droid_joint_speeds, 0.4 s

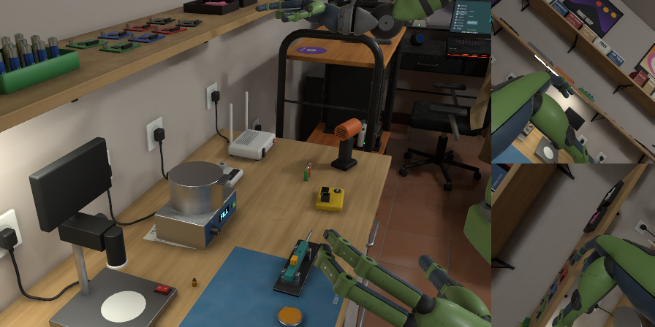R joints 44 -21 2 134 -11 -36 83, 476 -594 1364, 100 0 -1, 0 -100 2, 79, tips 15 -24 142, 15 106 144, 6 34 81. L joints 12 35 8 105 -76 -68 98, 669 76 1226, -5 -100 -1, -92 5 -40, 118, tips 15 27 141, 23 -110 144, 6 -110 144. Torso joints 518. Camera 959 389 1535, -35 -82 -45, -92 39 0

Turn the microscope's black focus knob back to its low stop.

[-0.04, 0.28, 0.21, -0.13, 0.43, 0.35, 0.00, 0.54, 0.000, 0.025, 0.001, 0.000, -0.040, 0.000, 0.000, 0.000, 0.000, 0.00, 0.00, 0.00, 0.00, 0.00, 0.00, 0.00, 0.00, 0.000, 0.000, 0.000, 0.000, 0.000, 0.000, 0.000, 0.000, 0.000, 0.000]
